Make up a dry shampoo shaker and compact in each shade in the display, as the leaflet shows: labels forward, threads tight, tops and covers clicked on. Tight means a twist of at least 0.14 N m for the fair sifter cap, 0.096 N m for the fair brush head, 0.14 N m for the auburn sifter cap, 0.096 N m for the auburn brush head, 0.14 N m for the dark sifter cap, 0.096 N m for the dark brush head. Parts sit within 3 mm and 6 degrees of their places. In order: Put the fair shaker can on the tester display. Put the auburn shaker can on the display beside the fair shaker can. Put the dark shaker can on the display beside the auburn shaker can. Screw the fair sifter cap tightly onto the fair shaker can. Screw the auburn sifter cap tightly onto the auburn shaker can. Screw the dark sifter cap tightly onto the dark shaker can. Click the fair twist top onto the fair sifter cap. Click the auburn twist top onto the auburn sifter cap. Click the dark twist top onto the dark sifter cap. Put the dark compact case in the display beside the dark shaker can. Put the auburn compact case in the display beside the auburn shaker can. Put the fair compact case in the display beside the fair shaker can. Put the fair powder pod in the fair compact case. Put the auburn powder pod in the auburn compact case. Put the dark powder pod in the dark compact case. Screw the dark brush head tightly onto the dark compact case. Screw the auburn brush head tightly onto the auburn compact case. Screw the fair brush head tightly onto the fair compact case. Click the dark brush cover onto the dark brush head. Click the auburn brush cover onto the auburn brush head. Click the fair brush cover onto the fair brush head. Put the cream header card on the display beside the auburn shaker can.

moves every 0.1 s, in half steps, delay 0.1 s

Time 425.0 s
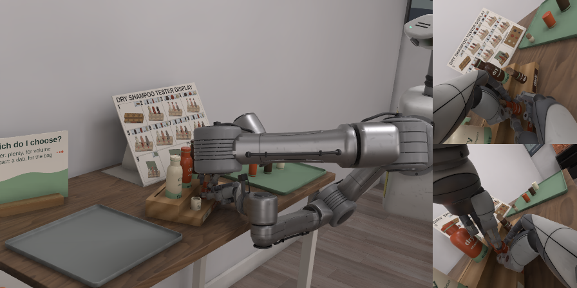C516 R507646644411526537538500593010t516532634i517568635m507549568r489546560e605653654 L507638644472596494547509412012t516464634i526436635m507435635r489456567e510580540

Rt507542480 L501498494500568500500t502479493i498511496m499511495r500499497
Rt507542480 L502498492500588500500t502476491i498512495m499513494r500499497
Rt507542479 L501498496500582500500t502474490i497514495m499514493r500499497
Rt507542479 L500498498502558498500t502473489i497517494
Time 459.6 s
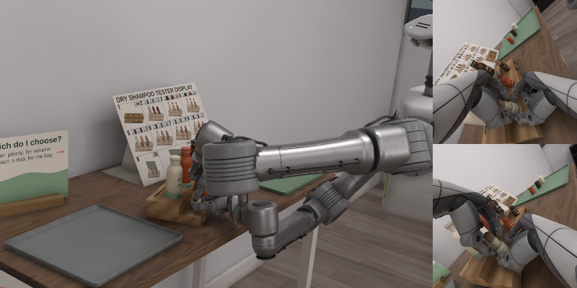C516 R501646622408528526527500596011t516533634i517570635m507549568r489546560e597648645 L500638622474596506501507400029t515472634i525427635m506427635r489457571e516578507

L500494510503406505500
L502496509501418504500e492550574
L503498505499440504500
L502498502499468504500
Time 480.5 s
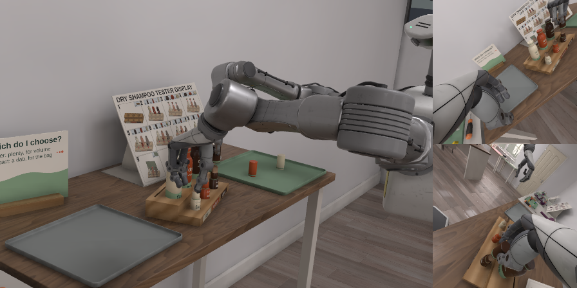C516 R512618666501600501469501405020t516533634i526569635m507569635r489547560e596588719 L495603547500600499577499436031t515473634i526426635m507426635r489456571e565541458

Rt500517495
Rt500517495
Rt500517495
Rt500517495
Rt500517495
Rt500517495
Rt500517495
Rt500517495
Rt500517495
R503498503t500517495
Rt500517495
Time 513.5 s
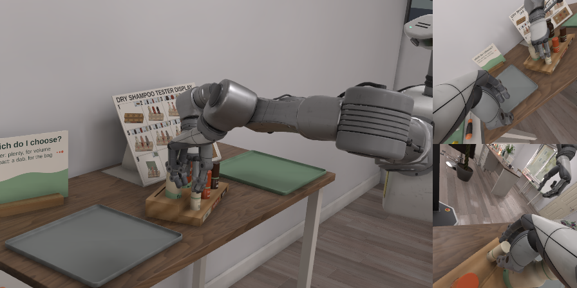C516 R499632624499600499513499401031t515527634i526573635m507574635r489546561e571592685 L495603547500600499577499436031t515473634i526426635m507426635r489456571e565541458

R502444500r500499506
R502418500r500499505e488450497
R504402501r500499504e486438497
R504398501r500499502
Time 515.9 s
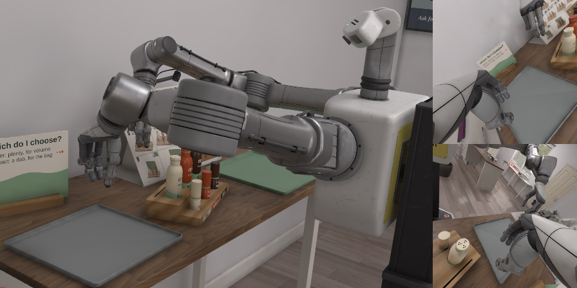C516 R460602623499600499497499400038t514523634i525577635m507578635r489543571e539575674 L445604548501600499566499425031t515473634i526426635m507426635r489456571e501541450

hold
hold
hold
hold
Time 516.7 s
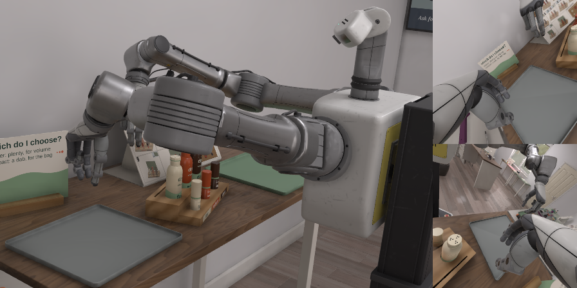C516 R456602623499600499496499400038t514523634i525577635m507578635r489543571e535575672 L440604549501600499565499424031t515473634i526426635m507426635r489456571e495541450

hold
hold
R516500520500508500500 L488498518i500499500
R530498541500518500500 L473496539t500497500i500503500m500504500
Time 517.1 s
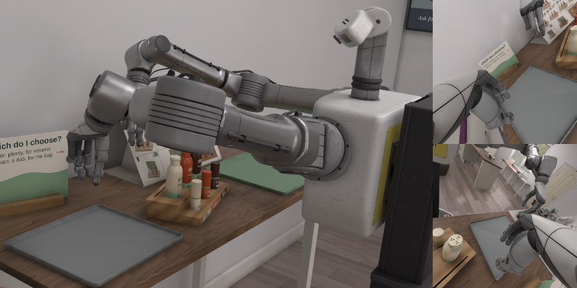C516 R457602624499600499496499400038t514523634i525577635m507578635r489543571e535575673 L441603549500600499565499424031t515473634i526426635m507426635r489456571e495541450

R544498569500528500500 L457494566502502502500
R555500584500534500500 L445492582t501497500
R560500589500538500500 L438492587502502502500t500498500i499500500
R561500587498540500500 L436492586503502503500t501485496i499506498m500507497r500500498
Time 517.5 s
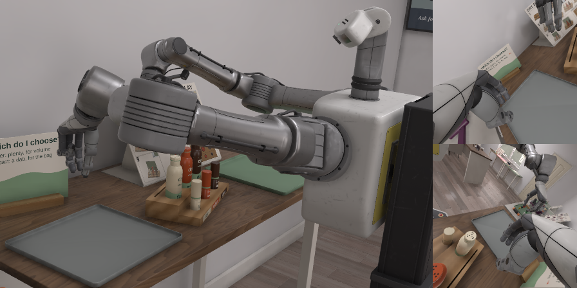C516 R465602636499600500478499402038t514523634i525577635m507578635r489543571e547579686 L432603560500600500564500424025t515470634i526429635m507430635r489456571e482544459

R559500587498540500500e588508567 L436492586503502505500t500499500i500501500m500500501r500501500e432518583
R559500587500540498500 L434492586503502505500t500494499i500502500m500503500r500500499
R559498587500540498500 L435490588503502505500t501485495i499507498m499507497r500500498
R561500587500540500500 L435492588t499504501i501500501m500498500r500500501
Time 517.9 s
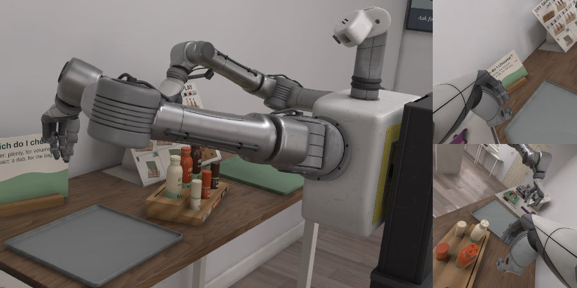C516 R476602654499600500451499413038t514523634i525577635m507578635r489543571e566581701 L417601578499600501563502422017t516464633i525431634m507432635r489457571e468548475

R560500589500540500500 L435492588503500505500
R560500589498538498500 L435492588505500505500i501495502
R559498587498538500500 L434492586505502505500m500498501e467512601
R559500587500540500500 L434492586503502505500
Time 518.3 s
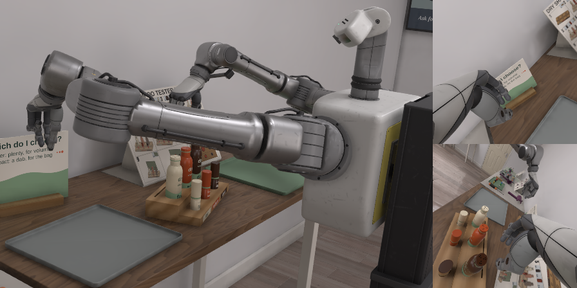C516 R488603673499600500428499431038t514523634i525577635m507578635r489543571e585582710 L403600597498600503562504422020t516467634i526431635m507431635r489457571e459552495

R559500587500540498500 L436490586503502505500
R559500587500540498500 L439492583
R557500586500540500500 L452494561503500505500
R559500587500540500500 L471494539
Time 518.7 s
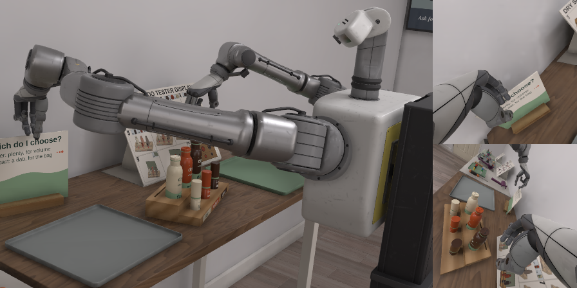C516 R500603691499600500411499455038t514523634i525577635m507578635r489543571e604580714 L389599615498600505561505421022t515468634i526430635m507430635r489457572e454554517

R559498585500538498500 L484494519
R559498585502540498500e566480500 L492496508
R557500586502540498500e564476498 L495498503
R557500584500540500500e559482495 L498498502e501506513
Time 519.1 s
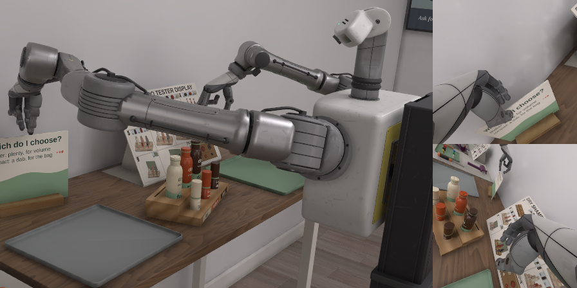C516 R511603710500600500402499482038t514523634i525577635m507578635r489543571e621577715 L384599621496600506561507421022t515468634i526430635m507430635r489457572e453556526

R557500586500540500500 Le502496511
R557500586500540500500
R557498584500540498500
R556498580502538498500
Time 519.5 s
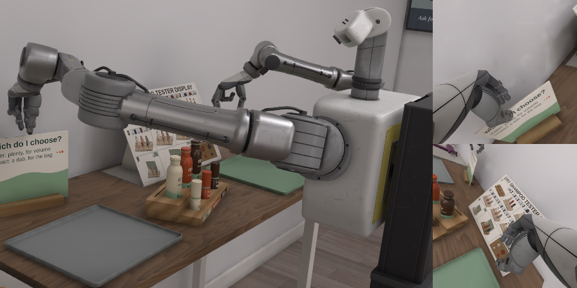C516 R523604729499600499401500511038t514523634i525577635m507578635r489543571e634573714 L384599622496600506561507421022t515468634i526430635m507430635r489457572e453555526

R543500563502528498500
R528498541502518500500
R516498522500510500500
R510498510500506500500
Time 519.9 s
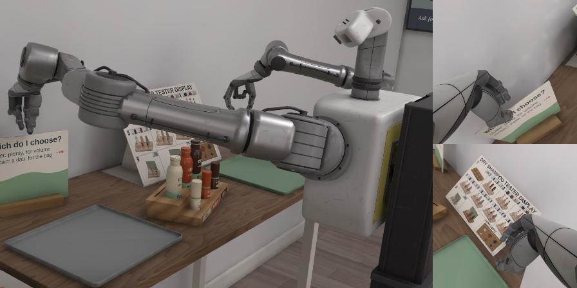C516 R532604743500600500405500532038t514523634i525577635m507578635r489543571e640570713 L384599622496600506561507421022t515468634i526430635m507430635r489457572e453555526

R505498503
R504498501
hold
hold
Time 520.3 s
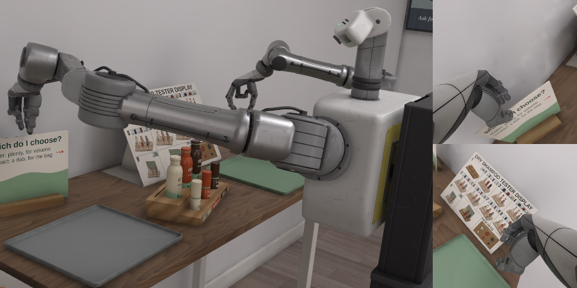C516 R533604745500600499406500534038t514523634i525577635m507578635r489543571e641570712 L384599622496600506561507421022t515468634i526430635m507430635r489457572e453555526

hold
hold
hold
R497496493 L501498494
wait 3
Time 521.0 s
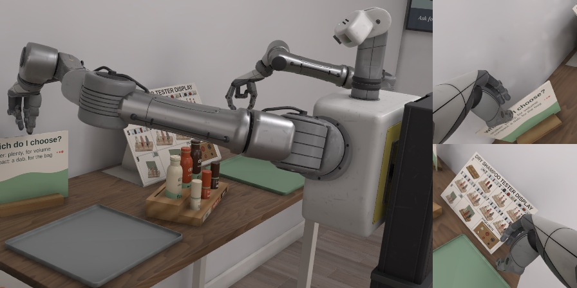C516 R533604744500600499406500534038t514523634i525577635m507578635r489543571e641570712 L384599621496600506561507421022t515468634i526430635m507430635r489457572e453555526

L498510498500502500500
L495524497
L497538497
L499544496
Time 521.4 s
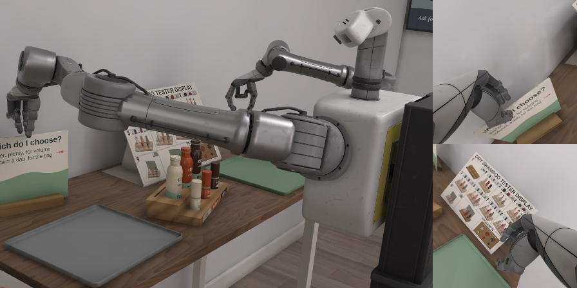C516 R533604744500600499406500534038t514523634i525577635m507578635r489543571e641570712 L383602621496600506560507421022t515468634i526430635m507430635r489457572e453556526

L501540496
L503530497502500502500
L502516498
hold
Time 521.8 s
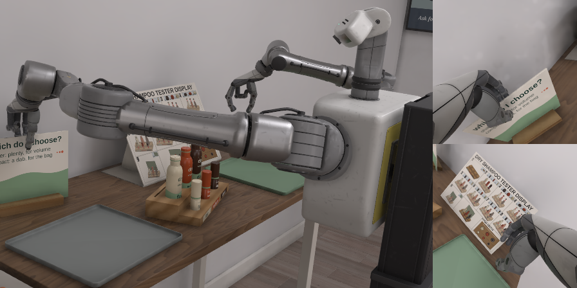C516 R533604744500600499406500534038t514523634i525577635m507578635r489543571e641570712 L383610621495600506560508421022t515468634i526430635m507430635r489457572e453561526

hold
hold
L503500497500502498500t500498500i500504500m500503500
L503502497t501496500i500505500m500505500
Li500505500
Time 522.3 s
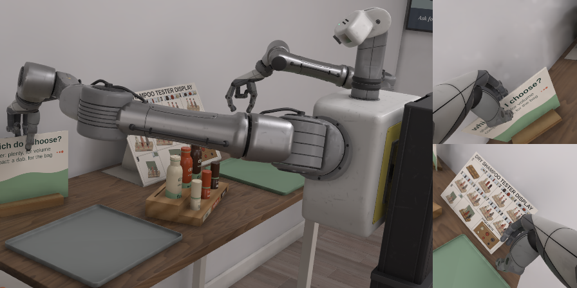C516 R533604744500600499406500534038t514523634i525577635m507578635r489543571e641570712 L383610621496600506560508420019t516467634i526432636m507432635r489457572e453561526

Lt500497500i500505500m500505500
Lt500497501i500505500m500505500
Li500505500m500505500
Lt501496500i500506500m500505500
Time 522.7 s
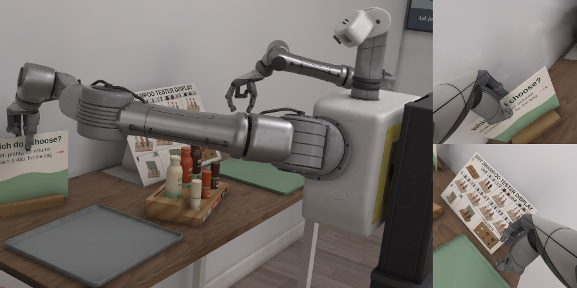C516 R533604744500600499406500534038t514523634i525577635m507578635r489543571e641570712 L383610621496600506560508420009t516463634i526439636m507438635r489457572e453561526

Lt501494500i500506500m500505500
Lt501494500m500505500
Lt500497499i499503499m500501499
Lt501491496i498506497m500503497r500500498
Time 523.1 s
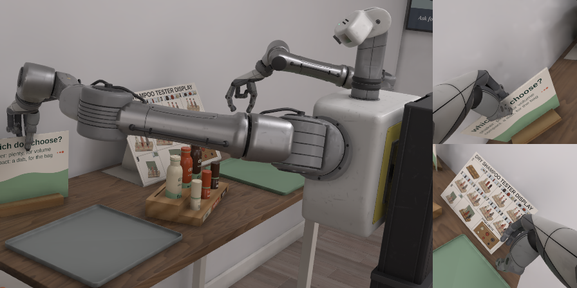C516 R533604744500600499406500534038t514523634i525577635m507578635r489543571e641570712 L383610621496600506560508420001t517460635i526443636m507443636r489457572e453561526

Lt502485494i498508496m500505496r500500497
L503492497t502483493i498509496m499506497r500500497
L503484497t501483494r500500497
L503472497t501484494r500500497
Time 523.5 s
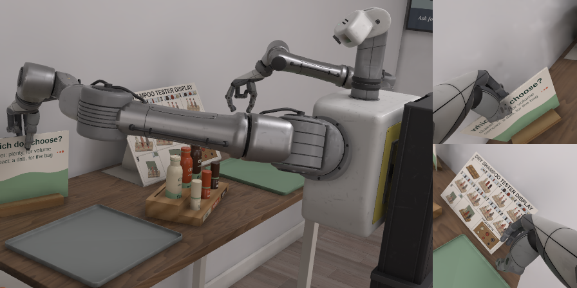C516 R533604744500600499406500534038t514523634i525577635m507578635r489543571e641570712 L383610621496600506560507420000t517459634i526443635m507444634r489457569e453561526

L502464498t501484494r500500497
L502452498t501484494r500500497
L506448499500498500500t501484494r500499497
L522464503498496500500t501484494m500506497r500499497
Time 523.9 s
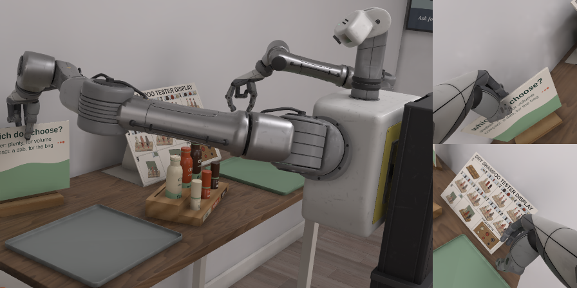C516 R533604744500600499406500534038t514523634i525577635m507578635r489543571e641570712 L383602621496600506560508420000t517459634i526443635m506444634r489457565e453558526

L545482510500494502500t501484494r500499497e502482492
L566494517500490502500t501484494r500499498
L580492520502486502500t501484494
L587492523502486502500t501484494r500498499
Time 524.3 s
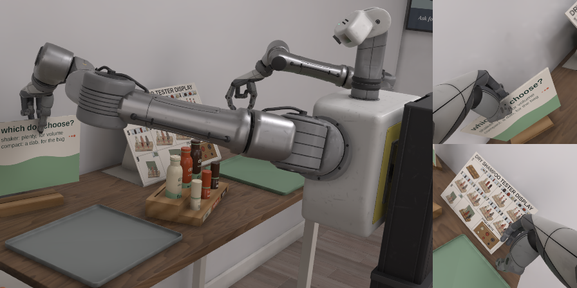C516 R533604744500600499406500534038t514523634i525577635m507578635r489543571e641570712 L393599624494600505564508424000t517459634i526443635m506444634r489455561e454554523

L587494523502486502500t501484494
L587494525500486502500t501484494i497509496
L587494525500486502500t501484494
L587494523500486502500t500484494e501492523
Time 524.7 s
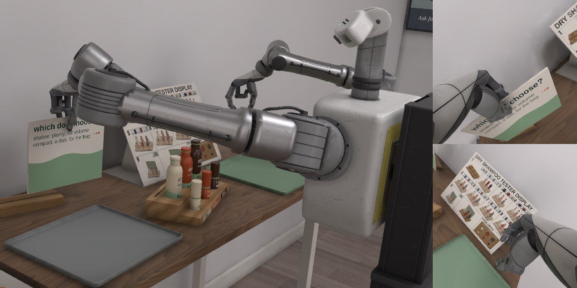C516 R533604744500600499406500534038t514523634i525577635m507578635r489543571e641570712 L411597630491599505572510431000t517459634i525443635m506444634r489453561e454553521

L587494523500486502500t500484495e502488527
L587492523500484502500t500484495e502490535
L587494523500484502500t500484495e503492542
L587494525500486502500t500484494e505490550
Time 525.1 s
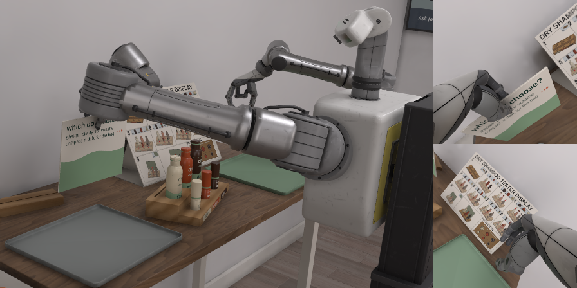C516 R533604744500600499406500534038t514523634i525577635m507578635r489543571e641570712 L429596635488599505579513440000t517459634i525443635m506444634r489453561e454550526

L585494525498486502500t500484494
L587492525498486502500t500484494
L587492523500486502500t500484494
L587494523499486504500t500484494
